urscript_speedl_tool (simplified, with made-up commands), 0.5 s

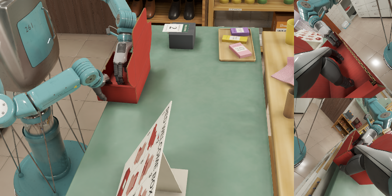R -220 811 1041, 7 100 0, 25 -1 97, 4, tips 16 48 121, 21 66 124, 5 68 122. L -158 813 1191, 4 100 -1, 21 0 98, 71, tips 15 -4 125, 21 -93 125, 5 -88 125. Base. Camera 1690, -5 62 78, 100 7 0

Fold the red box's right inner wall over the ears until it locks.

right: speedl(in_tool([-0.001, -0.005, -0.003, -0.38, 0.00, 0.00]), a=5)
right: rq_move(255)
right: set_thumb([0.000, 0.000, 0.000])
right: set_index([-0.001, -0.002, -0.001])
right: set_middle([0.000, -0.003, 0.000])
left: speedl(in_tool([0.000, 0.000, 0.000, 0.00, 0.00, 0.00]), a=5)
left: rq_move(66)
left: set_thumb([0.000, 0.000, 0.000])
left: set_index([0.000, 0.000, 0.000])
left: set_middle([0.000, 0.000, 0.000])
set_base([0.000, 0.000, 0.000])
